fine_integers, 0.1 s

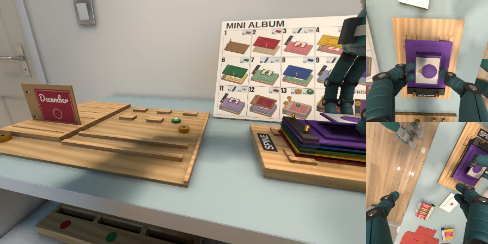R 422 -194 1030, 0 0 -100, 75 66 0, 114, tips 0 -66 145, 12 65 147, -12 65 147. L 526 -57 938, 2 -2 -100, -97 -25 -1, 46, tips 0 32 145, 12 -31 147, -12 -31 147. Base. Head 30 21. Camera 185 46 1020, 81 47 -36, 50 -87 0
42213,-19422,102954,12926,28610,50,11370,0,-6585,14542,1151,6522,14693,-1151,6467,14694,52640,-5737,93761,24820,-19149,430,4558,0,3199,14520,1152,-3055,14653,-1152,-3082,14655,0,0,0,5228,3654

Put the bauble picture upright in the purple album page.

42207,-19420,102964,12924,28610,52,11443,0,-6631,14548,1152,6482,14681,-1152,6437,14681,52643,-5738,92962,24815,-19179,481,3117,0,2319,14332,1152,-2300,14532,-1152,-2416,14545,-1,20,0,5243,3645
